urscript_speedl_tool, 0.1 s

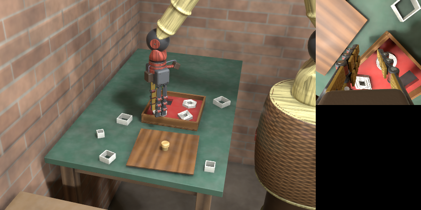R 13 717 1230, 1 100 1, -52 0 85, 39. Base. Camera 1601, 1 50 87, 100 -2 0

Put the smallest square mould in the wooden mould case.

speedl(in_tool([0.232, 0.038, -0.005, -0.01, -0.01, 0.23]), a=5)
rq_move(179)
set_base([0.000, 0.000, 0.00])
